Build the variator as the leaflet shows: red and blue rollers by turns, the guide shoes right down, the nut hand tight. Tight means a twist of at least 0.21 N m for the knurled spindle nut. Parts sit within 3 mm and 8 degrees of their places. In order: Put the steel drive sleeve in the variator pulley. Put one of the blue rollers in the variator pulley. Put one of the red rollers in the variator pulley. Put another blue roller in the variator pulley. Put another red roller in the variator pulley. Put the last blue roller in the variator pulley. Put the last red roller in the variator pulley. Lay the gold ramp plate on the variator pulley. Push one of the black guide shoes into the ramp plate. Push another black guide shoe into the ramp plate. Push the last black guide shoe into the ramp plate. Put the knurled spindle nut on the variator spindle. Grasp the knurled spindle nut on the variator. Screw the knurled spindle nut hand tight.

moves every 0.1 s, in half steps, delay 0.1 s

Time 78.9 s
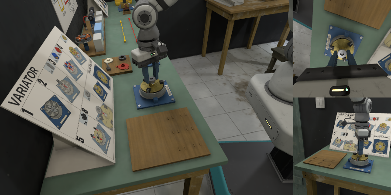C542 R495599389500600500412500453029e573491385

R500502500502606501500
R500502500501606498500
R500502500501606498500
R500502500500606500500
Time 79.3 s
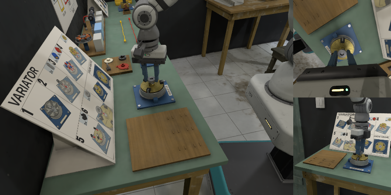C542 R495599389500600500405500530029e573491385

R500502500502606501500
R500502500503606499500
R500502500500598500500
R500502500500562500500
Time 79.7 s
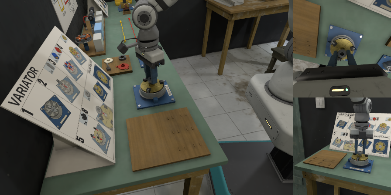C542 R495599389500600500454500589029e573491385

hold
hold
R500502500500500500500
hold
R500502500500500500510
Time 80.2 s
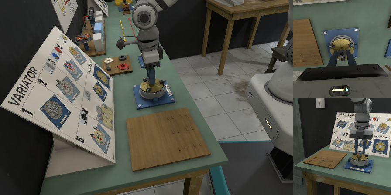C542 R495599389500600500481500598029e573491385

R500502500500498500506
hold
hold
R500498500500492500500
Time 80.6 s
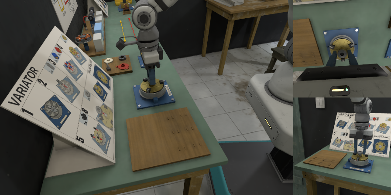C542 R495599389500600500480500598035e573491385

R500498500500454500500
R500498500500414500500
R500500500500394500500
R500500500498390499500
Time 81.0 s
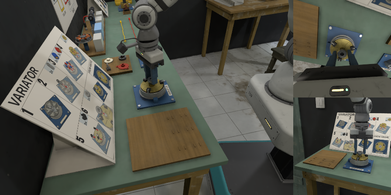C542 R495599389500600500441500581035e573491385

R500500500498390499500
R500498500497390501500
R500498500499390502500
R500500500500390500500
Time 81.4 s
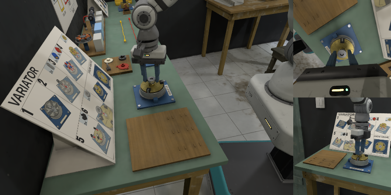C542 R495599389500600500401500511035e573491385

R500500500500390500500
R500500500498390499500
R502500501498390499500
R500500500498390499500
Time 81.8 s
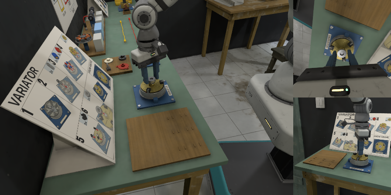C542 R495599389500600500425500434035e573491385

R500500500500390500500
R500500500499390502500
R500500500500390500500
R500500500500390500500
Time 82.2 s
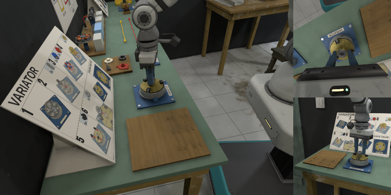C542 R495599389500600500498500400035e573491385

R500500500498390499500
R502498501498390499500
R500498500500390500500
R500500500499390502500
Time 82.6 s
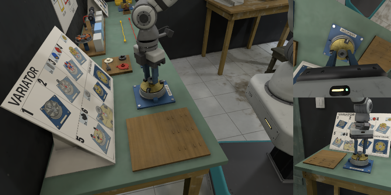C542 R495599389500600500572500431035e573491385

R500500500500390500500
R502500501500390500500
R501500498498390499500
R500500500498390499500
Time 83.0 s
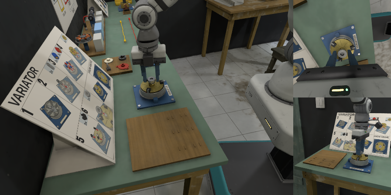C542 R495599389500600500600500506035e573491385

R500500500499390502500
R500498500499390502500
R500498500500390500500
R500500500498396499500
